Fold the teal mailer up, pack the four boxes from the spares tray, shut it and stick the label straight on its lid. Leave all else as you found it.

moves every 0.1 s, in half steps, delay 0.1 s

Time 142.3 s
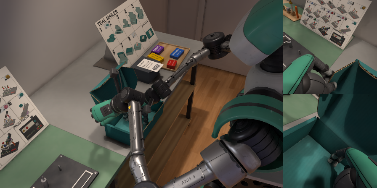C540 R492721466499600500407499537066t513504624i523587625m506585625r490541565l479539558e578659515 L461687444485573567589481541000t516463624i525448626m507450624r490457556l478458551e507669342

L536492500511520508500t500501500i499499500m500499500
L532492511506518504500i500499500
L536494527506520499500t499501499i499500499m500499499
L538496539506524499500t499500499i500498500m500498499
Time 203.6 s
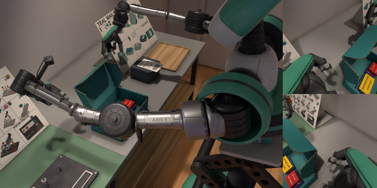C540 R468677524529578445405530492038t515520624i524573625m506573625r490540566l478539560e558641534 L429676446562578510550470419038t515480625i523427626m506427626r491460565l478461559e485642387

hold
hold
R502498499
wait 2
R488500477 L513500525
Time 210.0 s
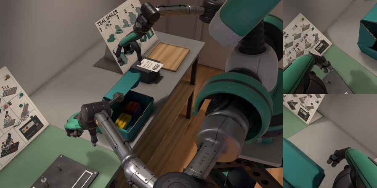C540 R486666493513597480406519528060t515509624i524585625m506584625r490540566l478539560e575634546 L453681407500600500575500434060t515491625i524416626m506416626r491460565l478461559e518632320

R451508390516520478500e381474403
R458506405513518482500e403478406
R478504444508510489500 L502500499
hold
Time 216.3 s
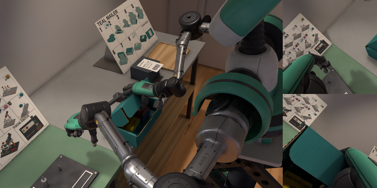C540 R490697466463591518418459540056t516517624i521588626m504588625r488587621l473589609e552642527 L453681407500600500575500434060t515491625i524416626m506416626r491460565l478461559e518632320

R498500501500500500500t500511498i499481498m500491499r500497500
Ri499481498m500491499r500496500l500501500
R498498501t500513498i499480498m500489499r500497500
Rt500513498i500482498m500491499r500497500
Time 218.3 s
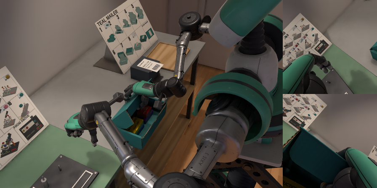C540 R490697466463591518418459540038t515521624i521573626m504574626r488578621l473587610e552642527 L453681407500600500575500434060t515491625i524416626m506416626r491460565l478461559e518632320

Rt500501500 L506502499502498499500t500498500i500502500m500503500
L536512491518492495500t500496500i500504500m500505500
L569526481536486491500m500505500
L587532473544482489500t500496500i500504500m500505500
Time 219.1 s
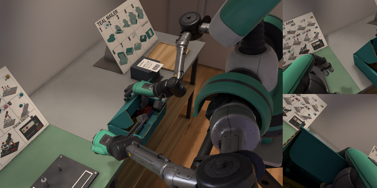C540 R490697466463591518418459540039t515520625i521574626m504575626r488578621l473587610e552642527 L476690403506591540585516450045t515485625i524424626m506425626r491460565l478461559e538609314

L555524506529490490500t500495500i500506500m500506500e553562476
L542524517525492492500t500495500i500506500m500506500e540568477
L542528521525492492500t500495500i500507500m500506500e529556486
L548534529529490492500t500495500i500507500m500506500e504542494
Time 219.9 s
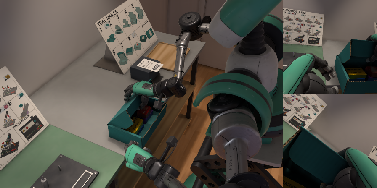C540 R490697466463591518418459540039t515520625i521574626m504575626r488578621l473587610e552642527 L499703413505562578594523476018t515473625i524440626m506439626r491460565l478461559e545625310

L565548557541484488500t500494499i500507499m500506499
L556540570536486491500t500494499i500507499m500506499e387610569
L544526586530486494500t500494500m500505500
L537520595526488494500m500504500
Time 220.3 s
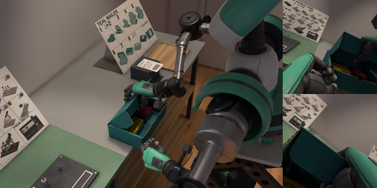C540 R490697466463591518418459540039t515520625i521574626m504575626r488578621l473587610e552642527 L511711427499538593598521493003t515466624i524448625m506446625r491460565l478461559e520641319

L536516596524490494500t500496500
L523512580515494495500t500495500
L506504560507498496500t500494500
L494500532t500497500
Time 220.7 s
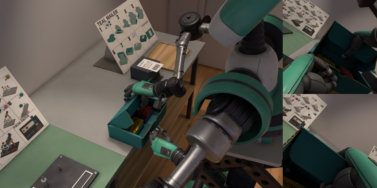C540 R490697466463591518418459540039t515520625i521574626m504575626r488578621l473587610e552642527 L516713445494524597598517501000t515461625i524450625m506449625r491460565l478461559e509664337

L497498513t501487495i498506498m500506497r499500499l500500499
Lt503475488i496512495m499512494r500500497l501500497
Lt505464479i494518491m498517489
Li495518491r500500497
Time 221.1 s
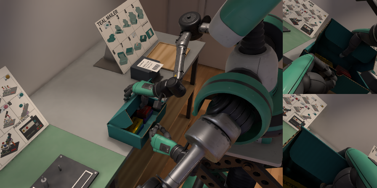C540 R490697466463591518418459540040t516520625i521574626m504575626r488578621l473587610e552642527 L516713448495523597599517501000t516456623i523450625m507452624r490460564l479461557e508666340

Lr500500497l501500498
R500500500t500501500i500498500l499502499 L498500501l500500498
R500498500497498495500t500501500i500499500l500501500 L493500504m498514491r500500497l500500498
R498492501495498489500t500499500i500501500m500501500r500501500 L488500506r500500497l500500498
R496488502492500484500t500498500i500501500m500501500r500502500l500503499 L479500511t503474486i496515493m499511493l500499498e490494507
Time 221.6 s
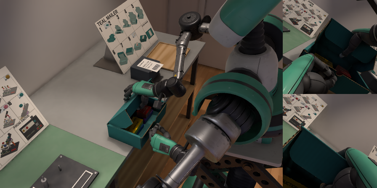C540 R490697466464592518417460540041t516519625i521575626m504575626r488578621l473586610e552642527 L515713448495524597599517501000t516455623i523450625m506453623r491460560l479461555e508666340

R496484502489500479500t500498500i500500499m500501500r500503500l500503499 L473500514r500499498e488494511
R496482500487500475500t500498500i500499500m500500499r500504500l500503499 L470500515l500499499
R497482499486500473500t499494500i500503499m500503499r500507500l499508497 L468500516t504470481i493516491m499511492r499498499l500499499
R497482499486500473500t498488499i500507499m501508498r500512500l499511496 L466498517t504471482i493515492l500499499
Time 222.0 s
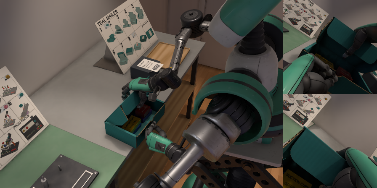C540 R490695467477597512413474543052t516515625i521583626m504582627r488581621l474588610e554640529 L511713450494524597599517502000t516452622i526452625m505457621r491460558l479460553e506665341

R497480499486500471500t498482499i500512499m501514498r500514500l499514494e503484505 L467498519t504478486m499506496l500499499
R497480499486500471500t498478498i501514499m501517498r500516500 L467498519r500499499
R497480499486500473500t499482497i501510499m501514498r500509500l499507496 L469498518
R497484499488498477500t500491499m501509499 L471500514t504481488i495514493m499505498r500499499
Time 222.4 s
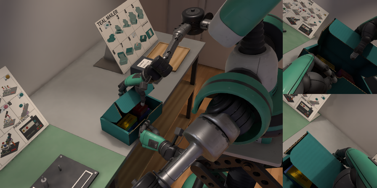C540 R490691467496600503411496545087t514496624i521599625m504597625r488596622l473601604e554638530 L504713453494523597599517502000t515446619i523454624m505461618r490458557l478458552e505664343

R497488499491498482500t501504501m500499501r500499500 L477500512t504485492i496512495m500503500r500499500
Rt501508502i500496502m499494502r500498500l499503498 L486500507t503490495i497509496m500501501
R500498500i500494502 L495498503t501495498i497506498m500498502r500500502l501501501
Ri500492502m499493501l499503499 Lt501499500i497504498m501496502r500501502l501501502
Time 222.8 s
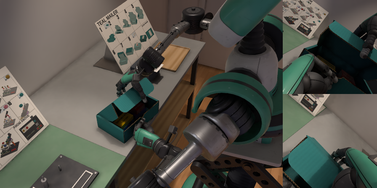C540 R489689467509600497411510544096t515491624i521607623m504604624r488600621l473601604e554637530 L500713455495523597599517501000t515447620i525454624m505461620r490457556l478458551e504664344

Rt500507501i500492502m500497500r500497500l500496502 Lt501504502i498502499m501494504r500501503l501501503
R502500499499506498500t500510502i500492503 L499500503t501504502r500501503l500501503
R501500497499516498500i500493502 L498500505r500501503l500501503
R500500496500526500500t499507501i500491502m500497501 L499500507t500506502i499498500m501490505r500501503l500501503
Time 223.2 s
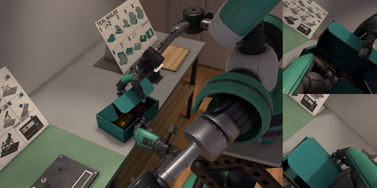C540 R489688467509600496411509545093t515495624i521605624m504602625r488597621l472599605e554637530 L500713455495524597599517501000t515449621i524453625m505461619r490458560l479460554e504664343

R500498496500530500500t500504501r500499500l500499501 Lr500501503
R504498494500526500500t500502500 Lt501505502r500500503l500500502
R511504490i499495501m500498500r500498500l500498501 Lt501501501i499501499m501492504r500500501
R512508489e495498494 Lt501499500i499502499m501493504l501500500
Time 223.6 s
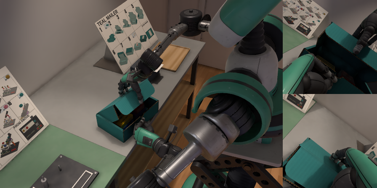C540 R490688465508600494421510561082t515503626i521599625m504600626r488596621l472596606e551638526 L500713456495523597599517501000t514449621i523452625m505461619r490460563l478461557e504664344

Rt500492499i500499500r500503500l500504498 Lr500500498l501500499
R499498503i500499500m500498500 L500500500
Rt500493499 Ll500500499
Rm500498500 Lt501499500
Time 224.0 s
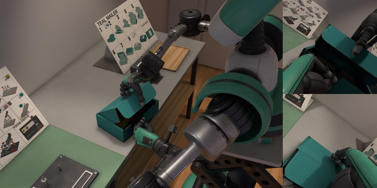C540 R491689464508600495422509562086t515498625i521599625m504599625r488597621l473597606e550638526 L500713456495523597599517501000t515449621i523452625m505461619r490459562l479461557e504664344

R500500500l499502499 Lt502498499i499503498l500500499
Rm500498500 Lt502497499m501494504
Lt501498499
Ri500498500 Lt501497499r500499499
Lt501498499
Lt501497499
Li498504498m501495503l500499500
Lt502495498
Lt502496499
Lt502495498l500500499
R502500499 Li498505498
R505502497 L498500501t502496498i498504498
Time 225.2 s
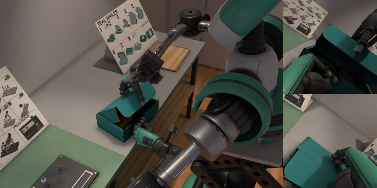C540 R491689465508600495422509562088t515495625i521598625m504598625r488598621l473597606e550638526 L500713456495524597599517501000t515449621i524452625m505461619r490458561l478460555e504664344

R506504495499500503500 L498500501498498501500
Lt502494498i498505498m500496503
Lt503489495i497508496m500498502r500500499
Lt503488494i497508496m500499501
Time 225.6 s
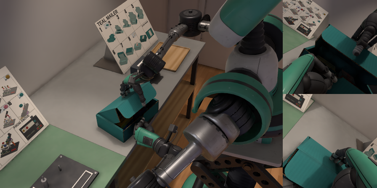C540 R491689464506600494422509562088t515495625i521599625m504599625r488598621l473597606e550638526 L500713456494524597598517502000t514449621i523452625m505461619r490458561l478460555e504664344

Ri499498501m500497501 Lt503487494i497509496l501500499
R500502500504500503500t500502500i500498501m500499501r500496500l500496502 Lt504485492i497510495m500500501r500500499
R499508503511500512500t500508499m500499500r500491500l500491503 Lt504484492i497510495m500501500r499500498l500499499
R496516505518500522500t500511500i501500500m500501500r500488500l500489503 Ll500499499
R494518505523502528500t500511500i500501500r500488500l500495501 Lt506475485i496518491m499506497r500499498l500499499
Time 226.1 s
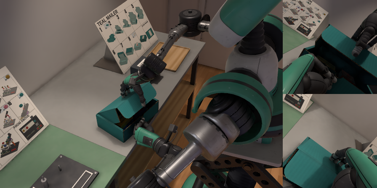C540 R491690464503600498422504562085t515498625i521598626m504598626r488595621l473592608e550638526 L500713456494524597598517502000t513448621i522452625m505462619r490459559l479460554e504664344

R494516505523502528500t500501500m500499500r500502500l499505498 Lt506481488i497516492m499504498l500500499
R498516501519500524500t500505501i500496501m500497500l499511497 Lt505486492i498513494m500502500r500499499
R502516499515500521500t500505501m500496500r500505500 Lt503491495i497509496m500500501
R505518497514500518500t500506500i500495500 Lt502496498i498506497m500497502r500500501l501500501
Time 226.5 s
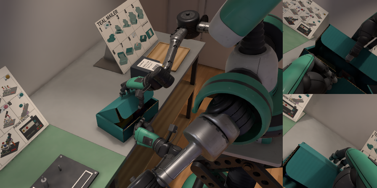C540 R489693466484598513423480561079t515504624i521598626m504598625r488591622l473587610e548638523 L500713456494524597598517502000t515447620i523454624m505462619r490458558l478459553e504664344

R506518495512500514500r500499500 Lt502501501i500504499m501495504r500501502l501500502
R498494501495500496500m500499500r500498500l500501500 Lt502504502i500503499m501493505r500501503l501501502
Rt500504500i500495500m500497500l500499500 Lr500501503l500501502
Rm500496500l500498501 Ll500501502
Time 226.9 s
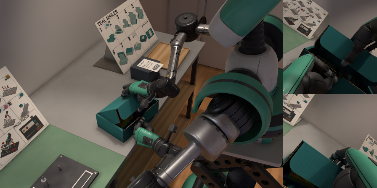C540 R490695465477596518425471560072t515508625i521595626m504596625r488592621l473593608e547640521 L500713456494524597598517502000t515448621i524453625m505461620r490458560l479459554e504664344

R502502499t501505500i500495500 Lt500508503i499498500m501489505r500501503l500501503
Rm500496500r500498500 Lr500501503
R504504498503500501500 Lt500507503m501490505l500500502
R504512495506500508500t500505500i500495501m500496500r500497500l500498500 Lt501503502i499500500m501491505
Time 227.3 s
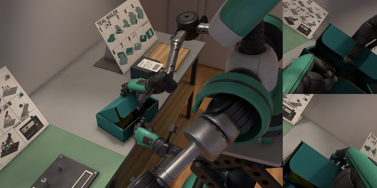C540 R489694466479597516425474560069t515510625i521594625m504594625r488592621l472591609e548639522 L500713456494524597598517502000t515449621i523452625m505461619r490460563l479461557e504664344

R506516495508500512500i500494501m500496500 Lt501502501i499501499m501492505
R504510495506500508500t500505500 Lr500500499l501500499
Rr500497500
Rm500497500 Lt501502500i499502499m501493504
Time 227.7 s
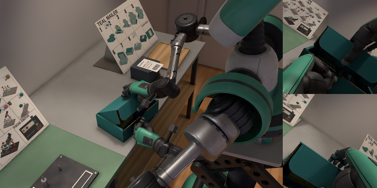C540 R490696465474594520426467559065t515512625i521592626m504593625r488590621l473589609e547641520 L500713456494524597598517502000t515449621i523452625m505460619r490460564l478461558e504664344

Rl500499500 Lt501501500r500499499
Rm500497500 Lt501499500i499503499m501493504
Ri500495500 Lt502498499i499503498m501494504r500499499l500499499
Lt502497499r500500499
Rr500498500 Lt501498499
Rt500504499m500497499 Lt501499500
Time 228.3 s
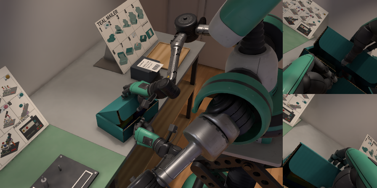C540 R490696465474594520426467559064t515512625i521591626m504592626r488589621l472588609e547641520 L500713456494524597598517502000t515449621i523453625m505461619r490459562l479460556e504664344

Li499502499
Rt500505499i500495500r500498500l500499500
Ri500494500m500496500
Rr500497500l500498500
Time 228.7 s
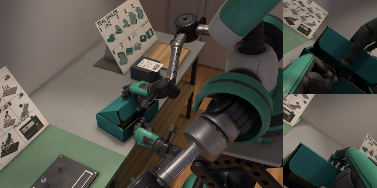C540 R490696465474594520426467559062t515514624i521590625m504591625r488588621l472587609e547641520 L500713456494524597598517502000t515449621i524452625m505461619r490459562l479460556e504664344

Rt500504500
Lt501498499i499503498
hold
Rt500505500i500494500m500496500l500499500
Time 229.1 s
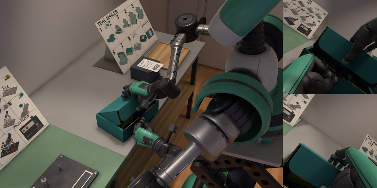C540 R490696465474594520426467559060t515514624i521589625m504590625r488587621l472585609e547641520 L500713456494524597598517502000t515449621i524453625m505461619r490459562l479460556e504664344

Rr500498500
hold
Rr500498500 Lt501497499
Rr500498500 Lr500500499l500500499
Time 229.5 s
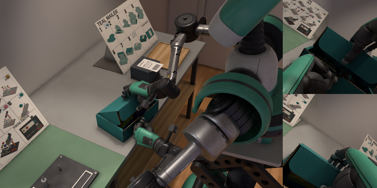C540 R490696465474594520426467559058t515516624i521588625m504589625r488586621l472584609e547641520 L500713456494524597598517502000t515449621i524453625m505461619r490459562l479460556e504664344

Li498503498
Rr500498500 Lt502496498m501495503
R502502499
R504506498501500502500 Lt502494497i498505497m500496502
R505508497 Lt502492497
R504510498499502498500r500498500 Lt503489495i497507496m500498502r500499499
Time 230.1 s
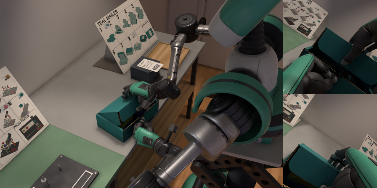C540 R490697465473594521427466559057t515516624i521588625m504588625r488586621l472584609e546641520 L500713456494524597598517502000t514449621i523453625m505461619r490459561l479460555e504664344

R502512499t500504500i499494501m500496500l500499500 Lt503487493i497508495m500499501l500500499
R502512499498500496500r500498500 Lr499499498
R504512498495500494500i499495500r500498500 Lt504483491i497511494m500501500l500499498
R504512498490500489500t500504500e504500507 Lt505480488i495515493m499506498r500499498
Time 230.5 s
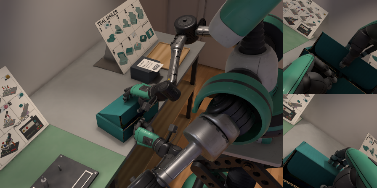C540 R491699464475595520426468559054t515517624i521586626m504586625r488584621l472583609e546642519 L500713456494524597598517502000t514446620i523453624m505461619r490458560l478460554e504664344

R502510499489500488500 Lt504485492i496512495m500504499l500499498
R502508499488500486500i500497500r500499500 Lt502490495i496508497m500502500r500500499
R502506499491500487500i500498500 Lt502495498i497506498m500499502l501500500
Rt501504499 Lt502500500i499504498m501496503r500501501l501501501
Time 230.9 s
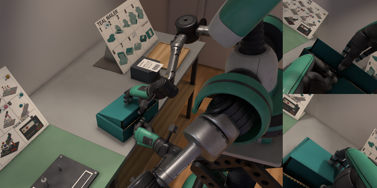C540 R492700463483598513424478561054t515517625i521584625m504587625r488582621l472583609e547642521 L500713456494524597598517502000t514446620i523453625m505462619r490458558l478459552e504664344

Ri500497500m500496500l500498500 Lt501504502i499503499m501494504r500501502l501501502
Rt500503499i500498500 Lr500501503l500501503
Rt500502500 Lt500509503i500497500m501488505r500501504l500501504
R506502499t500501500i500499500m500497500r500501500l500501500 Lr500501504l500501504
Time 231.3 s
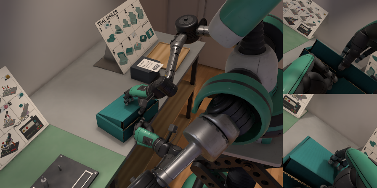C540 R492700463485598513423480561055t515516624i521585625m504587625r488582621l472582609e548643521 L500713456494524597598517502000t515448621i524453625m505461620r490459560l479460555e504664344

R515502495497500499500t500494500i500503500m500501500r500506501l500504500 Lt500508503m501489505r500501504
R521504492496500497500t500486500i500508500m500505500r500511500l500511499 Lt501505502i499500500m501491505r500500502
R520508490494500492500t500484500i500509500m500507500r500511500l500512498 Lt501504502m501492505
R513510491491500487500i500507500 Lt501503501i499501499
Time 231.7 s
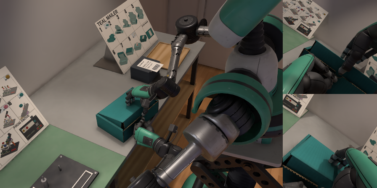C540 R495701462485598511423482561069t515508625i521591626m504593625r488590622l472589609e548643521 L500713456494524597598517502000t515448621i524452625m505460619r490460565l478461558e504664344

R506510495488500486500i500504500m500501500l500504499 Lt501501501i499502499m501493505r500500499l500500499
R500508500488500486500l500501500 Lm501493504r500500498
R498508501487500484500i501500500l500501500 Lt501502501i499501499
R500508500489500488500i500498500m501497501 Lt501504502i499500500m501492505
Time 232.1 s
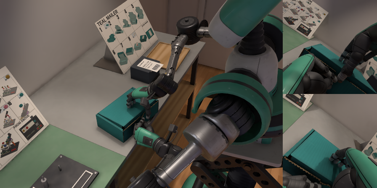C540 R496703461495600504422494562082t515500624i521596625m504597625r488594622l472595607e549645523 L500713456494524597598517502000t515448621i524452625m505460619r490460563l478461557e504664344

R500510500m501496501 Lt501503501
R500508500e501496502 Lt501502500i499501499m501493504
R500504500499500498500m500495500 Lt501501500i499502499
Lt501498499i499503498m501494503l501499499
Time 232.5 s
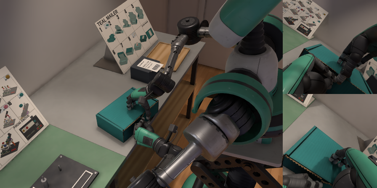C540 R496704461499600500422499562080t515499624i521594625m504596625r488594622l472595607e550646524 L500713456494524597598517502000t515448621i523452625m505460619r490460563l478461557e504664344

Lt502496499i498504498m501495504r500499499
Lt502497499
Lt501498499i498503498m501494504l500500499
Lt501499500
Rm500499501 Lt502497499i499504498m501494503
Lt502494498i498505498m501495503r500500499
Lt502496498i499504498
Lt502497499m501494504
Lt502496498m501495503
Lt501499500i498503499m501494504
Rm499500500 Lt501500500i499502499m501493504
Lt501498499i498503498m501494504
Rm500501500 Lt502494497i498506497m500496503
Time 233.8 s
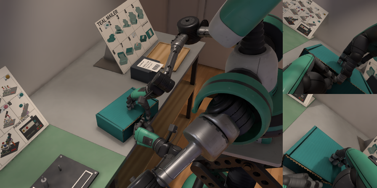C540 R496704461500600500422500562079t515499624i521594625m504593626r488594622l472595607e550645524 L500713456494524597598517502000t515448621i524452625m505460619r490459561l479460555e504664344

Li498505498
Lt502491496i498507497m500497502l500500499
Rm500501499 Lr500500499
Lt503491496
R500502500 Lt502493497i497505497
R500504500m500501500
R500506500
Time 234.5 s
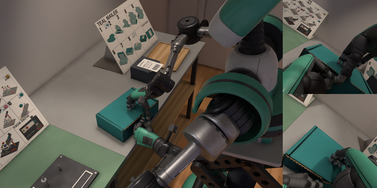C540 R496704461500600500422500562079t515499624i521594625m504594625r488594622l472595607e550645524 L500713456494524597598517502000t514448621i524453625m505461619r490459560l478460555e504664344

Rm500502501 Lt504486493i497509495m500500501
Lt504484491i497511494m500501500r499499499l500499499
Lt504484492r499499498
Lt504487494i497508496m500499501
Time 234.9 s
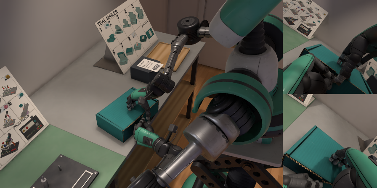C540 R496705461499600500422499562079t515499624i521594625m504594625r488594622l472595607e550645523 L500713456494524597598517502000t514447621i523453625m505461619r490459560l478460554e504664344

Lt504481489i496510495m500503498l501500499
Lt504480488i495514494m499507497r500499499l501500499
Lt504485491i497514494m500504499r500499499
Rm500502501 Lt504493496i500507496m500497502
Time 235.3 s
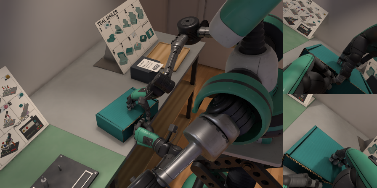C540 R496705461499600500422499562080t515499624i521594625m504594625r488594622l472595607e550645523 L500713456494524597598517502000t513445620i521453624m505461619r490458558l478459553e504664344

Lt502501501i500502499m501493504r500501501l500500501
Rm500503501r500501500 Lt503496499i499504498m501495503r500501502
R501482502t500497500i500503500m500505501r500503500l500503499 Lt504486492i497509495m500501499r500501501
R501446502m500506501 Lt502491496i498507497m500499501
